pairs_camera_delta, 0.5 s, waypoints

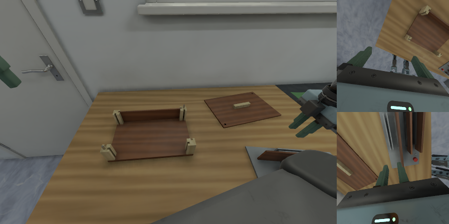R 423 58 399, -1 71 70, -4 70 -71, 24. L -335 -44 202, 0 70 71, 95 -22 22, 110. Base. Head -18 45. Camera 486, 0 -71 -71

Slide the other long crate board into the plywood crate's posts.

R: position x=+74 y=+56 z=-1 rotation rx=+0.0 ry=+1.3 rz=+0.8 | L: position x=+0 y=+0 z=+0 | base forward=+0 left=+0 turn_left=+0.0
